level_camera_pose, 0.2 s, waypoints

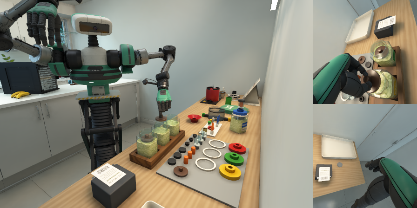R -343 -55 572, 0 100 0, 29 0 -96, 96, tips 15 -12 123, 21 106 124, 4 106 125, -13 107 122, -28 104 102. L 21 292 820, 1 100 -1, 0 1 100, 6, tips 15 -31 124, 16 -60 125, 7 -44 63, -10 -42 56, -22 -42 51. Base. Camera 491, 0 27 96, 100 1 0
R414486393500600500529500404096t500500500i500500500m500500500r500500500l500500500 L505573455501600499500501600006t500500500i500500500m500500500r500500500l500500500 B500500500

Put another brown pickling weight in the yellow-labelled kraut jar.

L505574455501600499500501600000t501486496i502513496
